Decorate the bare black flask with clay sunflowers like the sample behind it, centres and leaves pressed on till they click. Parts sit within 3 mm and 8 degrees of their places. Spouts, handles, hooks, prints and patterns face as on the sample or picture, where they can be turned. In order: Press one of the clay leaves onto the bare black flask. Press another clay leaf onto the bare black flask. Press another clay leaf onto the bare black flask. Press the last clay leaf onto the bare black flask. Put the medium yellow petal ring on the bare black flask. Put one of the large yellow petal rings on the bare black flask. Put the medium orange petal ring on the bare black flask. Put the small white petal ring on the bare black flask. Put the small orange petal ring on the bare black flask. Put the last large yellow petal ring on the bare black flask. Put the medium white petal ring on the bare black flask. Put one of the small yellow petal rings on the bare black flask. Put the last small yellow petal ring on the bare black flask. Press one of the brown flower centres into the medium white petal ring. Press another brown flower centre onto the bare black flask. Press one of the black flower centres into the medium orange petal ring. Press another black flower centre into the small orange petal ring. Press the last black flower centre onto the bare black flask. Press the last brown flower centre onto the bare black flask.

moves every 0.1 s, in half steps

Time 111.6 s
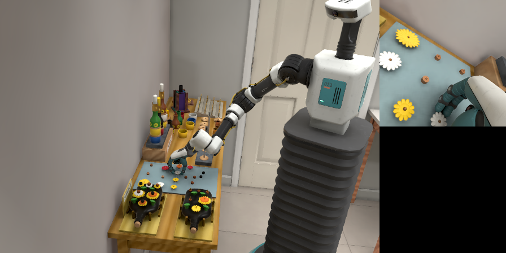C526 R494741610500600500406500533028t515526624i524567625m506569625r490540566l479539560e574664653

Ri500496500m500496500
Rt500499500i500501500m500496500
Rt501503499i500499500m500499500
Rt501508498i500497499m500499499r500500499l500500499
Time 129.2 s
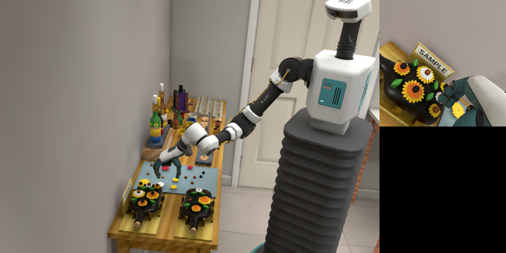C526 R483711560500600501400500504062t515508624i524585626m506586625r490540566l478539560e567677612

R433500575498460500500
R431506575500458500500
R431514575500458500500
R433520571500462502500
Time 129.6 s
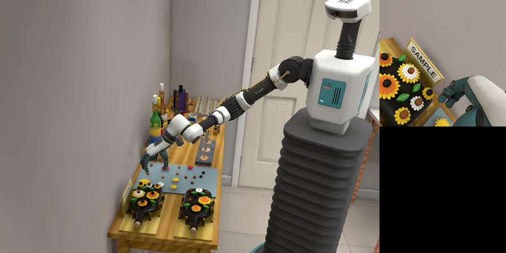C526 R469714575500600501403501475062t515508624i524585626m506586625r490540566l478539560e557665630

R437526569498464502500
R447536557498468502500
R455544547500474500500
R469550533500482500500
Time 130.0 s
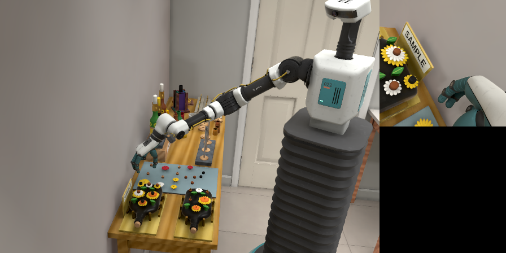C526 R458722587500600500410500456062t515508624i524585626m506586625r490540566l478539560e553659632

R482554522500488502500
R492554512500492502500
R498552504
R502544498
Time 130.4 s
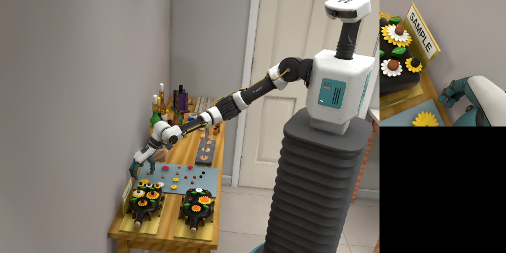C526 R456733589500600500412500452062t515508624i524585626m506586625r490540566l478539560e551661623

R504536498
R504522498
hold
R504498500
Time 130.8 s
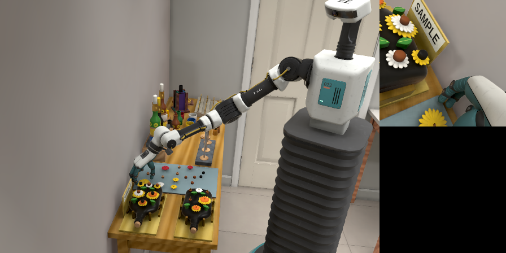C526 R456738589500600500412499452062t515508624i524585626m506586625r490540566l478539560e551663618

hold
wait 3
R506494498
hold
R504494500
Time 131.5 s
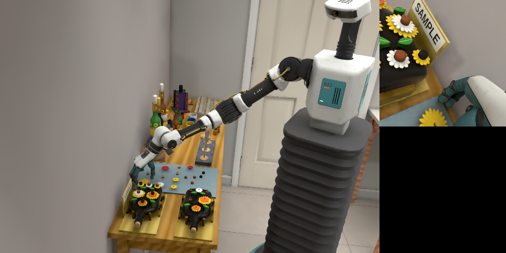C526 R456738589500600500412500452062t515508624i524585626m506586625r490540566l478539560e551663618

hold
hold
hold
R504504500
R506512500
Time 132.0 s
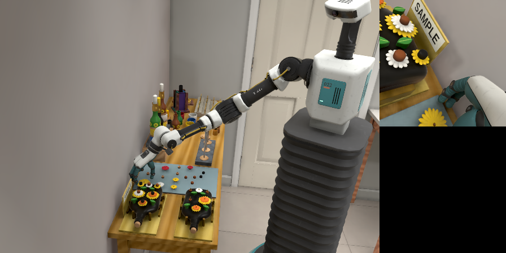C526 R456738589500600500412500452062t515508624i524585626m506586625r490540566l478539560e551663617

R506514500
R504510498
R504502498
hold
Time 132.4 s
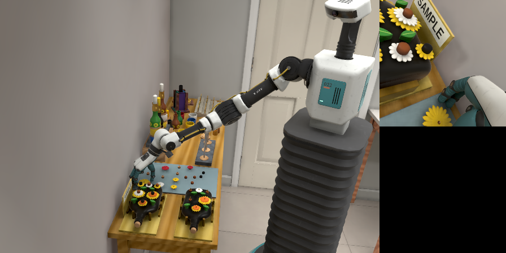C526 R456741589500600500412500452062t515508624i524585626m506586625r490540566l478539560e551663614

hold
Rt500506500i500496500m500495500
hold
Ri500496500m500495500
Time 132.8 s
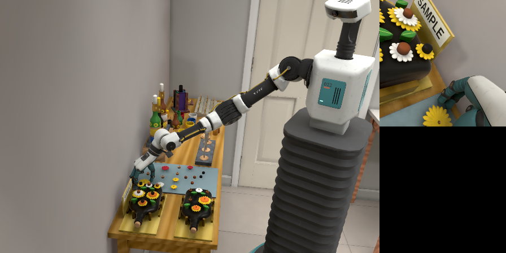C526 R456741589500600500412500452055t515512624i524582626m506582625r490540566l478539560e551663615

Rt500504500i500495500m500495500
Rt500504500i500495500m500495500
Rt500499500i500495500m500495500
Rt500502500i500499500m500499500
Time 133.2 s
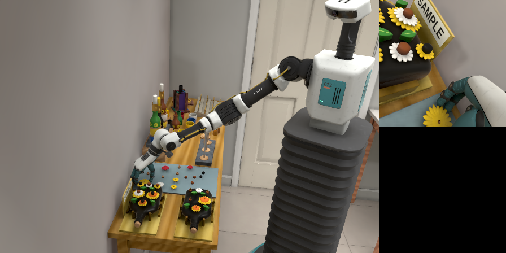C526 R456741589500600500412500452050t515513624i524578626m506578626r490540566l478539560e551663615

Rt500507499i499498499m500498499r500500499l501500498
Rt501511499i499498499r500500497
R504490500m500497499l501500497
R504484500i500495500m500495499r500500497
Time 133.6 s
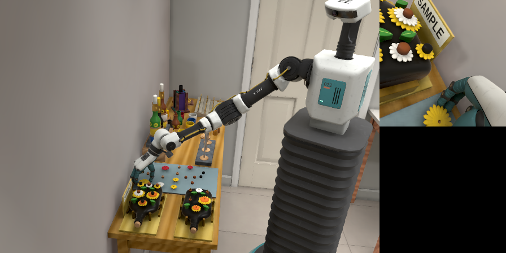C526 R456741589500600500412500452049t515515624i524579625m506578625r490540563l479539558e551663615

R504478500r500500497l501500497
R504472500
R504462500t500509499r500500497l500500498
R506450500r499500497l500500498
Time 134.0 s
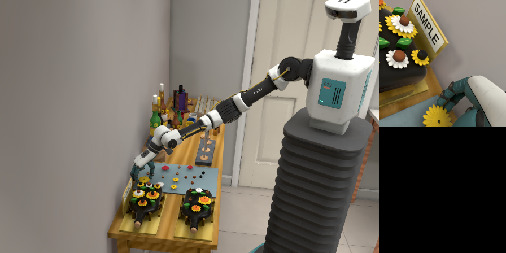C526 R456736589500600500412500452049t515515624i524578626m506578625r491540560l479539555e552663620

R510438494
R516430488r500501498l500501498
R528426476
R543430467
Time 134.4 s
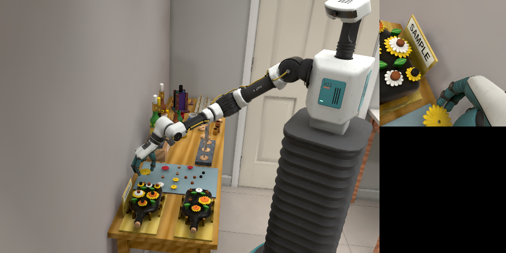C526 R459724587499600500412499452049t515515624i524578626m506578625r490541558l479540553e553659631

R559440451500500498500r499501499l500501499
R569452439
R579464429
R585476425r500501499l500501499
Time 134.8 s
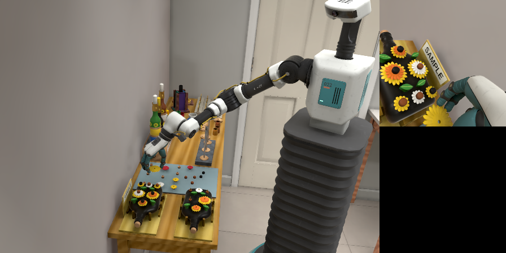C526 R472714575500600500412500452048t515515624i524578626m506578625r490541557l478541552e555658639

R587488424
R587496422
R587502420
R585508421
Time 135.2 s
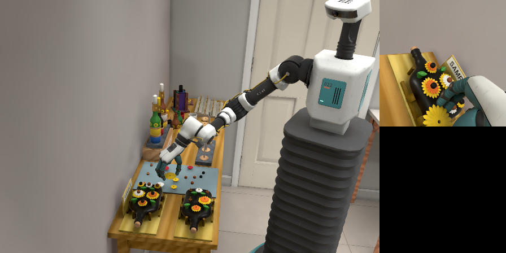C526 R489713560500600500412500452048t515515624i524578626m506578625r490542556l478542551e564669633

R581514427
R575518435
R563520445
R551520457
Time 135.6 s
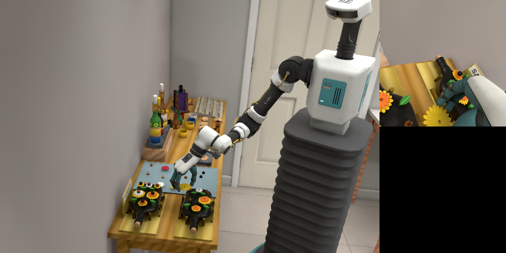C526 R502716548500600500412500452048t515515624i524578626m506578625r490542556l478542551e577682619

R533520471
R520518482
R510516492
R504510496
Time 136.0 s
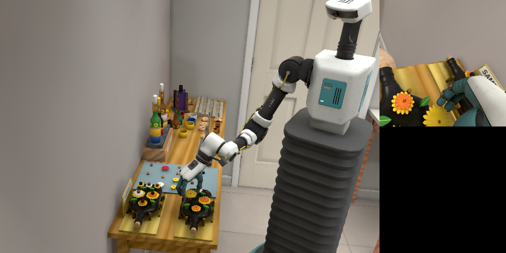C526 R509721542500600500412500452048t515515624i524578626m506578625r490542556l478542551e583685613

R502506500
hold
hold
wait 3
R500498498
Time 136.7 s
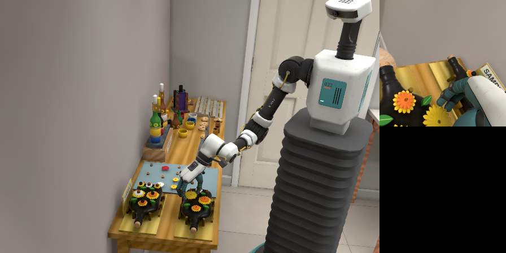C526 R509722542500600500412500452048t515515624i524578626m506578625r490542556l478542551e583685613

hold
R500498498
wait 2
R502498500
R502498502
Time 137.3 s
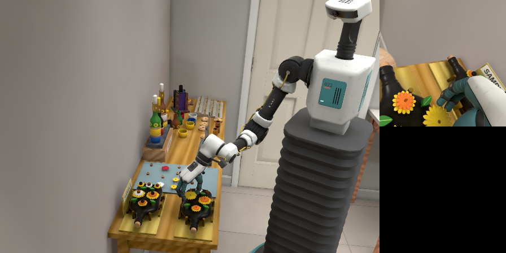C526 R508722542500600500412500452048t515515624i524578626m506578625r490542556l478542551e583685613

R502502502
R502504500
R504508500
R502510500
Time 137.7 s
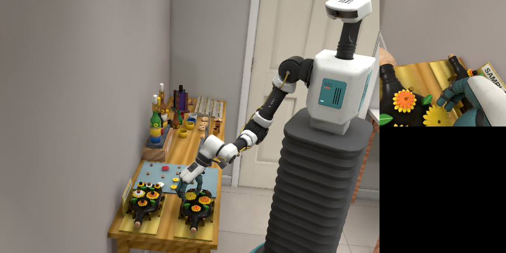C526 R508724542500600500412500452048t515515624i524578626m506578625r490542556l478542551e583685613

R502512500
R502510498
R502504498
hold
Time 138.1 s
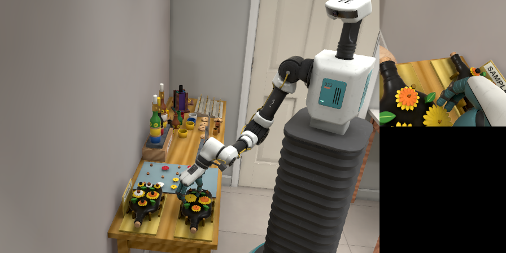C526 R508726542500600500412500452049t515515624i524578626m506578625r490542556l478542551e584686613

hold
Rt501504500i500498500m500498500
Rt499500500i500499500m500499500
Rt500498500i500502500m500502500
Rt500496500i500504500m500504500
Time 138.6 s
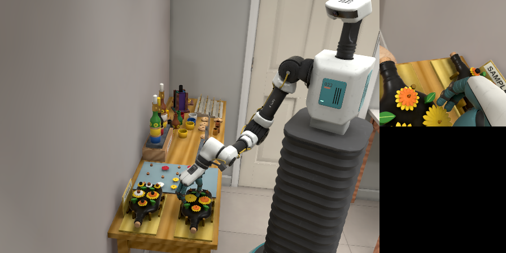C526 R508726542500600500412500452051t515513624i524579626m506579625r490542556l478542551e584686613

Rt500496500i500505500m500504500
Rt500497500i500503500m500503500
hold
hold
R502494500
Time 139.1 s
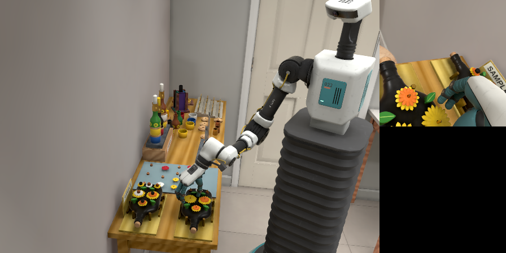C526 R508726542500600500412500452058t515510624i524583626m506583625r490542556l478542551e584686613

R502486500
R500476502t500506500i499495500m500495500r500498510l501497509
R496468506
R490468514i500495500
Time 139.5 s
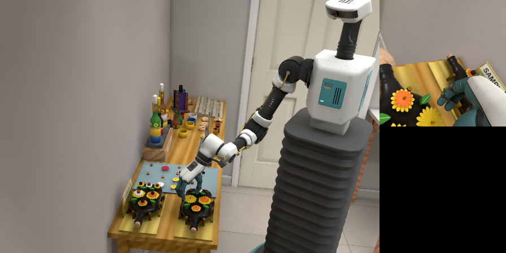C526 R508723543500600500412500452051t515514624i524579626m506579625r490540563l479539558e583685614

R482468524t501507499i500497499m500497499r500500502l500500501
R471472537t500501500i500499500m500499500r500500501l500501500
R463474549t501507499i500496499m500496499r500500499l500500499
R457480559t500498500i500501500m500500501r500500501l500500501
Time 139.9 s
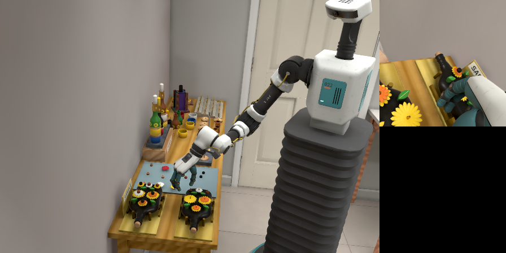C526 R502717550500600500412500452044t515518624i524576625m506577625r490540566l479539559e575680623

R451484565i500501500m500501500
R447490569r500500501
R445496571t500498501m500501500
R447504569
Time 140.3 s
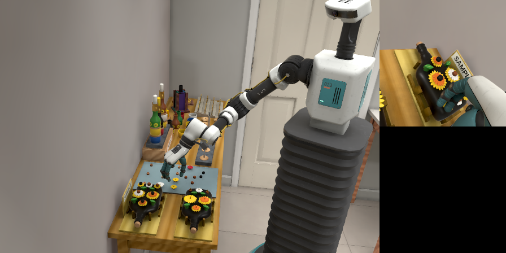C526 R490716566500600500412500452047t515516624i524577625m506577625r490540567l478539560e564667638

R447510569
R449518567
R451526563
R459536555
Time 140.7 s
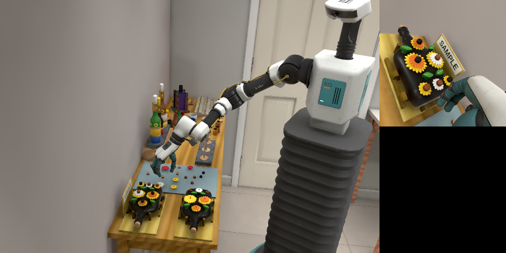C526 R480721579500600500412500452047t515516625i524577625m506577625r490540567l478539560e559657646

R467540543
R477544532
R486544520
R492542510
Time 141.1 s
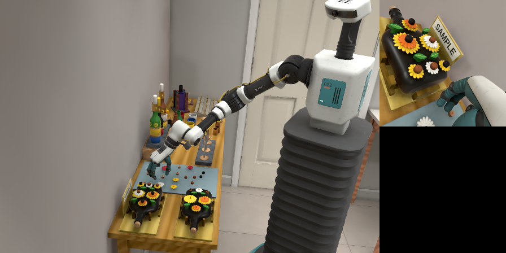C526 R475730585500600500412500452047t515516625i524577625m506577625r490540567l478539560e560660643

R498540502
R502536498
R502528498
R502516500
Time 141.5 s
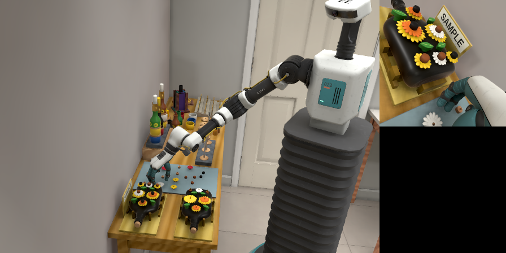C526 R475737585500600500412500452047t515516625i524577625m506577625r490540567l478539560e562665638

R502506500
hold
hold
hold
R504506498
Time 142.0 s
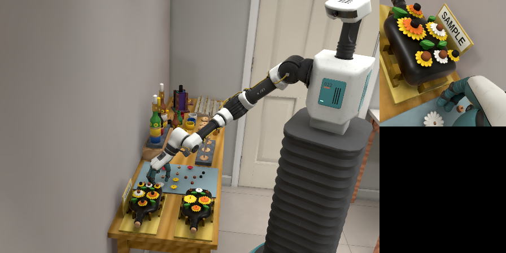C526 R475738585500600500412500452047t515516625i524577625m506577625r490540567l478539560e562666637

R504514498
R502516498
R502510498
R502504500
